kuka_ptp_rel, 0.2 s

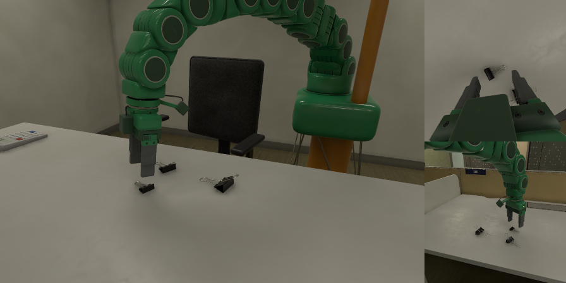R joints -64 24 1 7 -1 24 9, 449 755 809, 7 10 -99, 80 -60 0, 67. Camera 109 1217 1084, 32 -87 -37, -94 -35 1

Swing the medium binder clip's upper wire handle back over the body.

PTP_REL {A1 2.25, A2 1.71, A3 -0.10, A4 -2.93, A5 5.58, A6 3.62, A7 -12.25}
